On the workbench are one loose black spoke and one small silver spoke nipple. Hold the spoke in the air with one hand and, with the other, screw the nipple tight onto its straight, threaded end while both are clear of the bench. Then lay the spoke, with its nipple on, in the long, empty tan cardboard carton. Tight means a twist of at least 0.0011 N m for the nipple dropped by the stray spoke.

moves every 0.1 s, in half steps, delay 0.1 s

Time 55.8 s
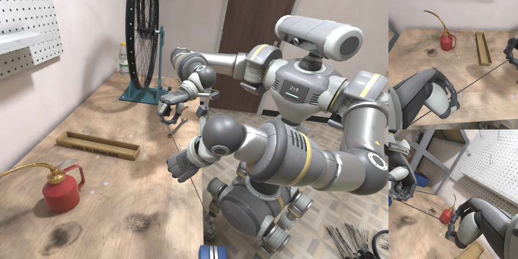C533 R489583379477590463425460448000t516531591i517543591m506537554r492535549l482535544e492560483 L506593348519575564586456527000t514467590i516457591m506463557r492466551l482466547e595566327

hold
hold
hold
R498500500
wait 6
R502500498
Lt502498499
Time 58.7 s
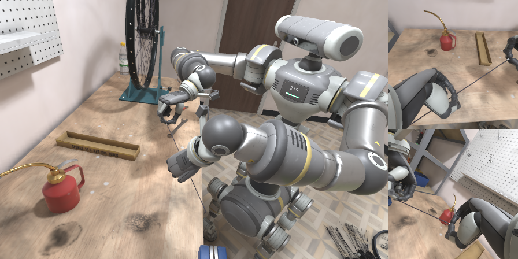C533 R488583378477590463425460448000t516531591i516543591m506537554r492535549l482535544e492560483 L506593348519575564586456527000t515467590i516457591m506463557r492466551l482466547e595566327

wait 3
R500498502
hold
R502498502
R504498503
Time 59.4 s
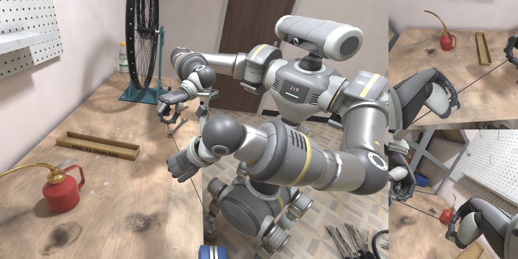C533 R488583379477590463425460448000t516531591i516543591m506537554r492535549l482535544e492560483 L506593348519575564586456527000t515467590i516457591m506463557r492466551l482466547e595566327

R502498500
hold
hold
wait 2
R500498500510494502500
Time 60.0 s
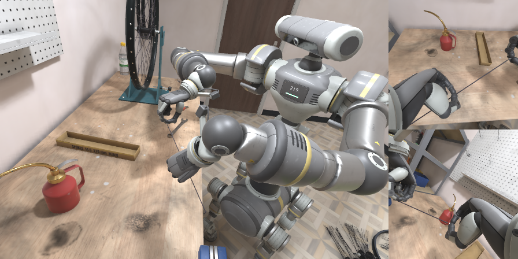C533 R489583379477590463425460448000t516531591i516543591m506537554r492535549l482535544e492560483 L506593348519575564586456527000t515467590i516457591m506463557r492466551l482466547e595566327

R500498498518488504500
R500500498516488503500
R500500498512492502500
R500500498507496504500
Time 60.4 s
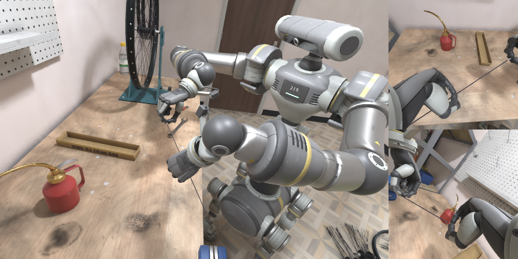C533 R489583379477593470429463440000t516531591i516543591m506537554r492535549l482535544e491558482 L506593348519575564586456527000t515467590i516457591m506463557r492466551l482466547e595566327

R500500498
R500500498
hold
hold
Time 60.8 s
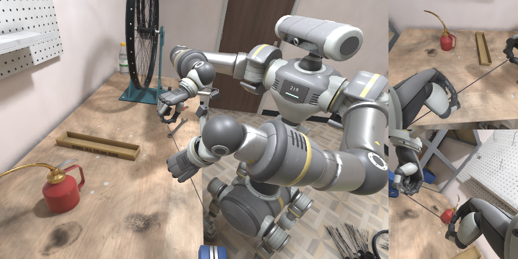C533 R489583378476593473431464437000t516531591i516543591m506537554r492535549l482535544e491558481 L506593348519575564586456527000t515467590i516457591m506463557r492466551l482466547e595566327

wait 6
Rt499504498i501496498
hold
hold
R500500498
hold
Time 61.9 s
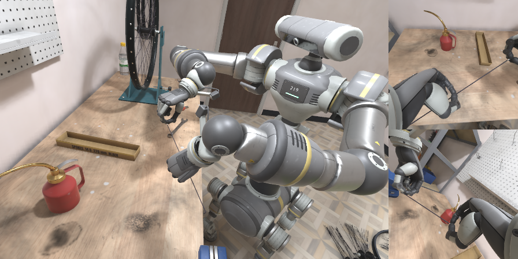C533 R489583378476593473431464437000t515531590i516543591m506537554r492535549l482535544e491558481 L506593348519575564586456527000t515467590i516457591m506463557r492466551l482466547e595566327

R500500498
hold
hold
hold
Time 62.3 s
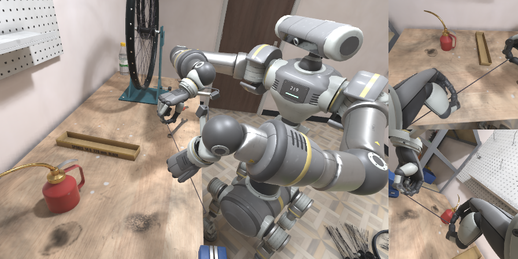C533 R489583378476593473431464437000t514531590i516543592m506537554r492535549l482535544e491558481 L506593348519575564586456527000t515467590i516457591m506463557r492466551l482466547e595566327

hold
hold
hold
R500500500501500496500e500490500
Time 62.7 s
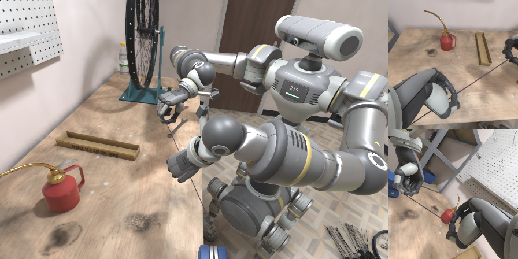C533 R489583378476593473431464437000t514531590i516543592m506537554r492535549l482535544e491558481 L506593348519575564586456527000t515467590i516457591m506463557r492466551l482466547e595566327

R500500502504502493500
R497500504504504491500
R498500502504502491500
R498498500504502491500
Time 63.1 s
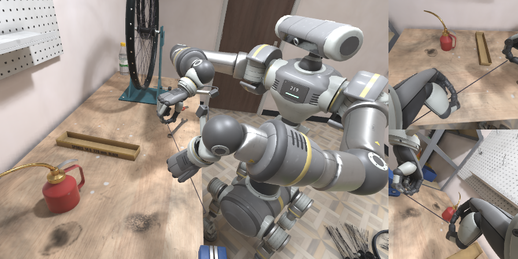C533 R489583379481595475428470438000t514531590i516543592m506537554r492535549l482535544e491556481 L506593348519575564586456527000t515467590i516457591m506463557r492466551l482466547e595566327

R500498500504504493500
R500500500503502496500
hold
hold
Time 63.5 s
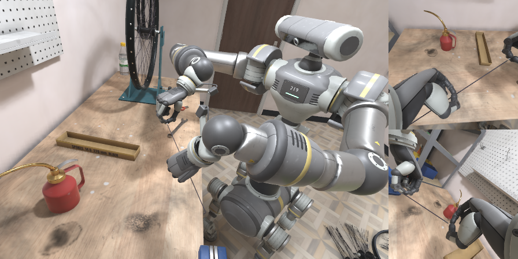C533 R489583379485596478426474438000t514531590i516543592m506537554r492535549l482535544e491556480 L506593348519575564586456527000t515467590i516457591m506463557r492466551l482466547e595566327

hold
Rt502504498
hold
hold
R502500502500510502500
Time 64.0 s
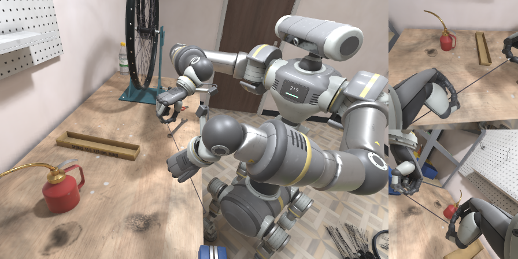C533 R489583379485596478426474438000t515531590i516543592m506537554r492535549l482535544e491556480 L506593348519575564586456527000t515467590i516457591m506463557r492466551l482466547e595566327

R502500502497520504500
R502500500497524505500
R502500500497522505500
R502500500500514500500
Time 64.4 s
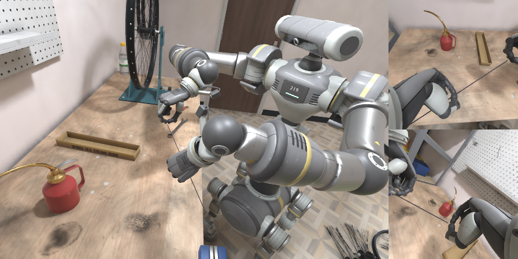C533 R489583379479595479419471450000t515531591i517543592m506537554r492535549l482535544e490556476 L506593348519575564586456527000t515467590i516457591m506463557r492466551l482466547e595566327

R500500500503506495500
R498500500504504493500
R498500500504504491500
R500500498504502491500
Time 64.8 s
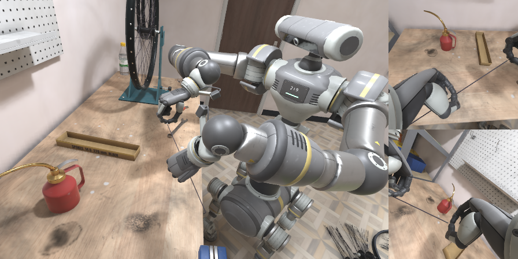C533 R489583379482597482415475454000t516531591i517543592m506537554r492535549l482535544e490556473 L506593348519575564586456527000t515467590i516457591m506463557r492466551l482466547e595566327

R500500498504502493500
hold
R500500500502500498500
hold
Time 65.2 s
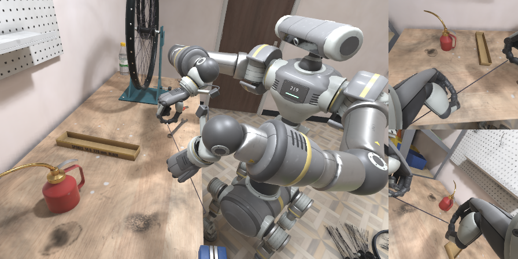C533 R489583379486598484413480455000t516531591i517543592m506537554r492535549l482535544e490555472 L506593348519575564586456527000t515467590i516457591m506463557r492466551l482466547e595566327

hold
hold
R500500500501502496500
R500500500502502492500
R498500498504502491500
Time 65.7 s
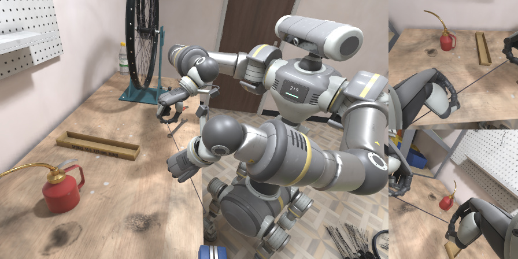C533 R489583379487598485413482455000t516531591i517543592m506537554r492535549l482535544e490555472 L506593348519575564586456527000t515467590i516457591m506463557r492466551l482466547e595566327

R498500498504502493500
R500500500503502496500
hold
hold
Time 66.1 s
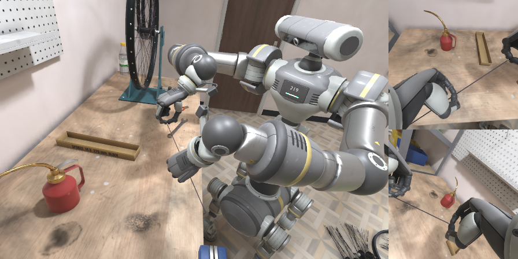C533 R489583379492599488411487456000t516531591i517543592m506537554r492535549l482535544e490555471 L506593348519575564586456527000t515467590i516457591m506463557r492466551l482466547e595566327

hold
hold
R500500498501502496500
R500500498504502493500
R498500498504502491500
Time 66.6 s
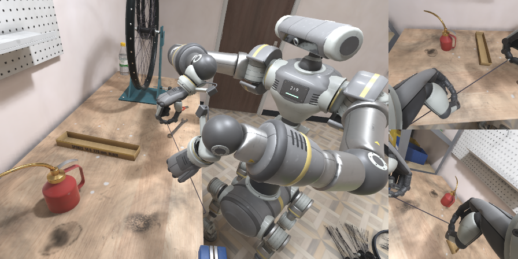C533 R489583379494599489411489457000t516531591i517543592m506537554r492535549l482535544e490554470 L506593348519575564586456527000t515467590i516457591m506463557r492466551l482466547e595566327

R500500500504502491500
R500500500504504491500
R500500498504504493500
R500500498504502493500
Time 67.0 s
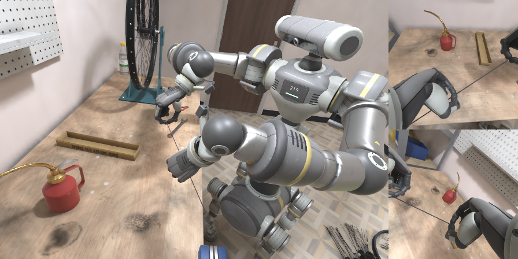C533 R489583379501600492409497458000t516531591i517543592m506537554r492535549l482535544e490554469 L506593348519575564586456527000t515467590i516457591m506463557r492466551l482466547e595566327

R500500498504502493500
R500500498503502495500
hold
hold
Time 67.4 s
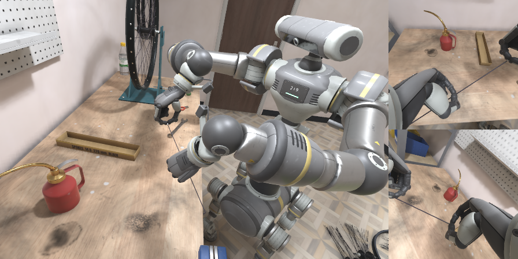C533 R490583378505600494409502460000t516531591i517543592m506537554r492535549l482535544e490554467 L506593348519575564586456527000t515467590i516457591m506463557r492466551l482466547e595566327

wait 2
R498502500504502493500
R498502500508504483500
R498502498508506481500
R500502498508506481500
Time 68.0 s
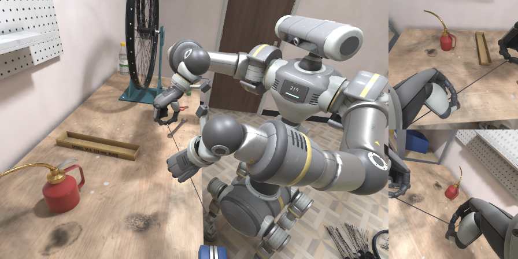C533 R489583378511599497408509461000t516531591i517543592m506537554r492535549l482535544e490553466 L506593348519575564586456527000t515467590i516457591m506463557r492466551l482466547e595566327

R500500498508506481500
R498500498508506483500
R498500498508506483500
R500502500510506482500
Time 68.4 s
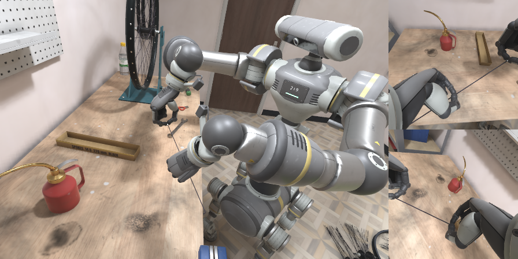C533 R490583378524597503409524467000t516531591i517543592m506537554r492535549l482535544e490553462 L506593348519575564586456527000t515467590i516457591m506463557r492466551l482466547e595566327

R500502500508506481500
R498502500508506481500
R498502500508506481500
R500500500508506483500
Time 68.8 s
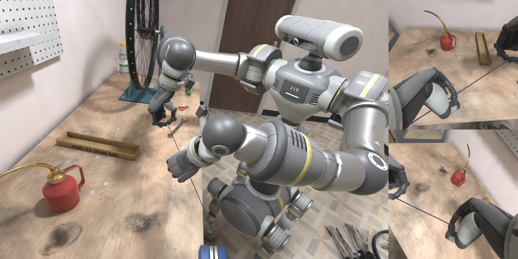C533 R490583378538592508412539473000t516531591i517543592m506537554r492535549l482535544e490553459 L506593348519575564586456527000t515467590i516457591m506463557r492466551l482466547e595566327

R500500500506504491500
hold
R500500500500500500500
hold
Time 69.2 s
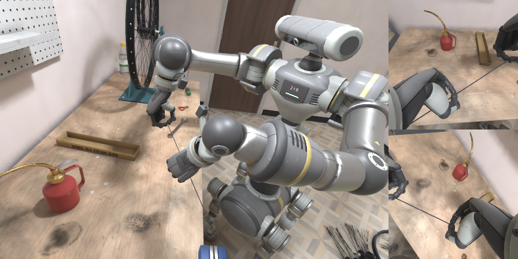C533 R490583378546588511414547478000t516531591i517543592m506537554r492535549l482535544e490553457 L506593348519575564586456527000t515467590i516457591m506463557r492466551l482466547e595566327

hold
R500500500503502495500
R500500500507504487500
R500502498508504483500e501492488
R498502498508506483500
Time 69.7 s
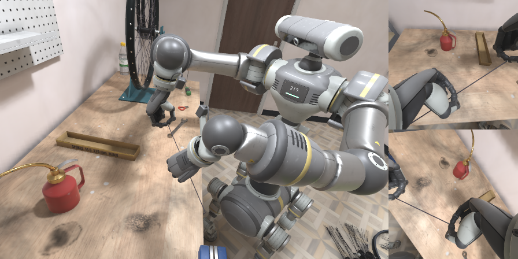C533 R490583378550586512417551480000t516531591i517543592m506537554r492535549l482535544e490553455 L506593348519575564586456527000t515467590i516457591m506463557r492466551l482466547e595566327

R498502500507506485500e502490490
R500500500507506485500
R500500500507506485500e502490488
R500504498505504485500
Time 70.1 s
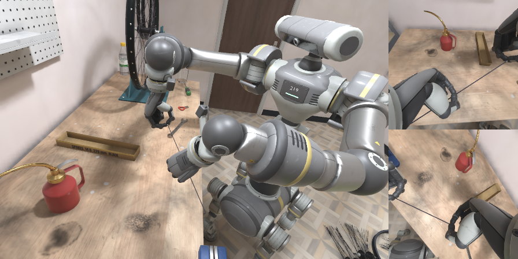C533 R491583378560578514423562487000t516531591i517543592m506537554r492535549l482535544e491551453 L506593348519575564586456527000t514467590i516457591m506463557r492466551l482466547e595566327

R500502498504502491500
hold
hold
hold
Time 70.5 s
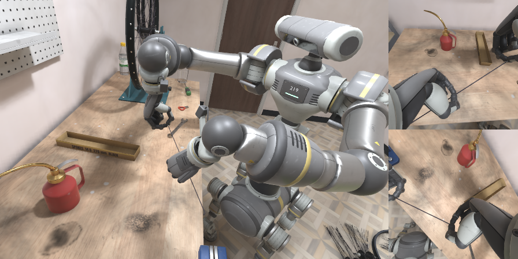C533 R491584378566573516427568491000t516531591i517543592m506537554r492535549l482535544e491551451 L506593348519575564586456527000t514467590i516457591m506463557r492466551l482466547e595566327

hold
R500502500497504495500
R500502500496508491500
R498502502496510489500
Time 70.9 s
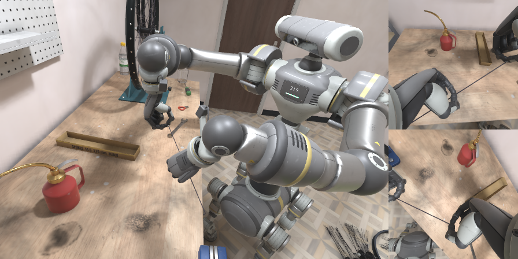C533 R491584378568572513429569491000t516531591i517543592m506537554r492535549l482535544e491551452 L506593348519575564586456527000t514467590i516457591m506463557r492466551l482466547e595566327

R500502500496510489500
R500500500498506491500
hold
hold
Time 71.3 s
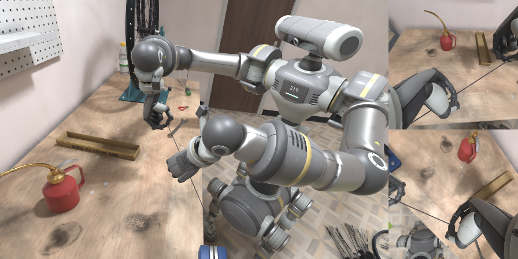C533 R491584378574567508433574494000t516531591i517543592m506537554r492535549l482535544e490552453 L506593348519575564586456527000t514467590i516457591m506463557r492466551l482466547e595566327

hold
hold
R500502500504504491500e501494494
R500502500508506481500e503490486
R500502500511508478500t500504499i501496497e504488482
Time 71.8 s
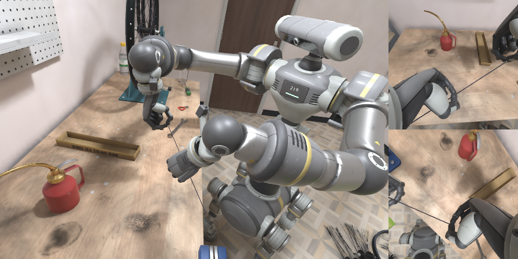C533 R491584378577563508437578497000t515531591i517543592m506537554r492535549l482535544e491552452 L506593348519575564586456527000t514467590i516457591m506463557r492466551l482466547e595566327

R500502500511508478500e504488482
R500502500508506483500
R500500502504502489500e502492492
hold
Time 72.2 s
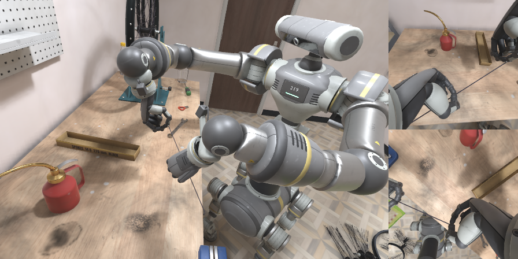C533 R491584378586551508449586505000t515531591i518543591m506537554r492535549l482535544e491550449 L506593348519575564586456527000t514467590i516457591m506463557r492466551l482466547e595566328

hold
hold
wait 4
Rt500502499i499498498
Rt499500500i500499500
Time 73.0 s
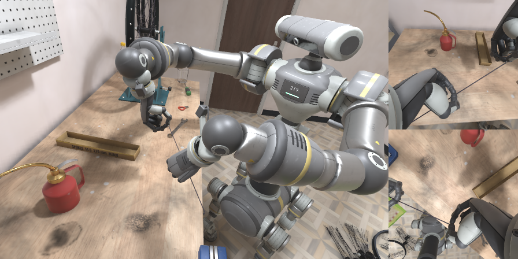C533 R491583378586550508450586506000t515531591i518543591m506537554r492535549l482535544e491549448 L506593348519575564586456527000t514467590i516457591m506463557r492466551l482466547e595566328

Rt500499500i500501500
Rt500499500
Rt500498500i500503500m500500501r500500501l500500501
Rt500495499i499507500m500499504l500500502
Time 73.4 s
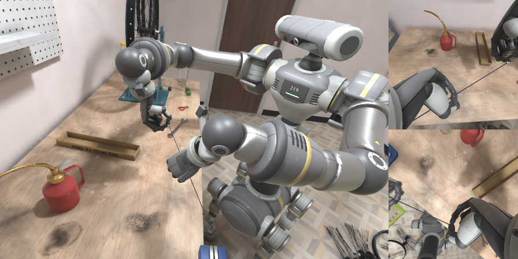C533 R491583378586550508450586506000t515530591i517543591m506537554r492535549l482535544e491549449 L506593348519575564586456527000t514467590i516457591m506463557r492466551l482466547e595566328

Ri499508500m500500505r500500502l500498504
Rt500498500m500500505r500498503
Ri499503500m500500504r500498503l500499502
Rt500501500i499501500r500499503l500500501
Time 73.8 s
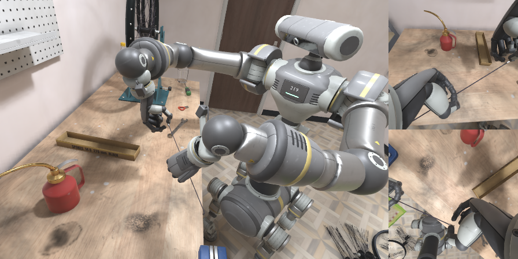C533 R491583378586550508450586506005t515526590i517551591m506537559r492535551l482533548e491549449 L506593348519575564586456527000t514467590i516457591m506463557r492466551l482466547e595566328

R500500502498502502500l501500501
R500500502494506507500r500500502l501500501
R500498502489508512500i499500501
R500498500482510517500l500500501
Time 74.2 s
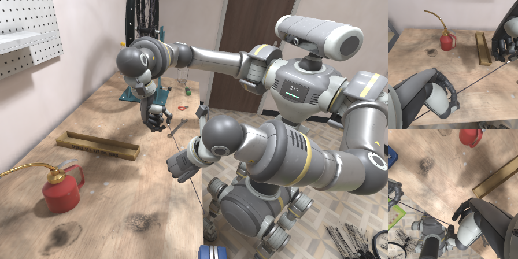C533 R491584378585552506448585505005t515527590i516552591m506536562r492533554l482533549e491549451 L506593348519575564586456527000t514467590i516457591m506463557r492466551l482466547e595566328

R500498502478510518500r500500501
R500498502477510520500
R500498502477512520500
R500498502476512517500
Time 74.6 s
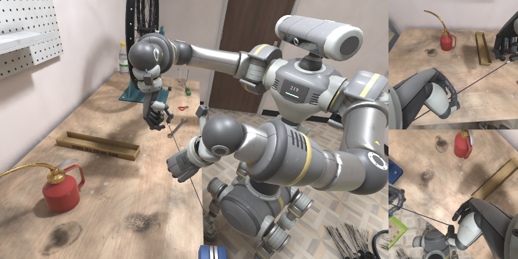C533 R491583378577562491437578496005t515527590i515552592m506536562r492533555l482533550e490549461 L506593348519575564586456527000t514467590i516457591m506463557r492466551l482466547e595566328

R500498502474510517500
R502498502474508517500
R502500502474508517500
R502500502474508517500
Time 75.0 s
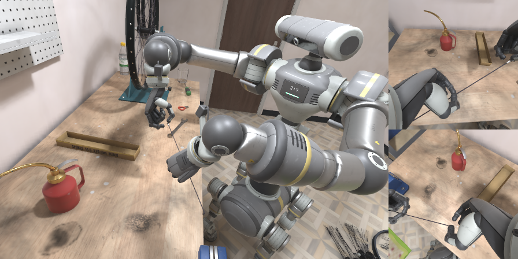C533 R491583378567568472427567487005t515527590i515552592m506536562r492533555l482533550e490551472 L506593348519575564586456527000t514467590i516457591m506463557r492466551l482466547e595566328

R500500502474506515500
R500500502474506515500
R502500502472506515500
R502498502472504515500
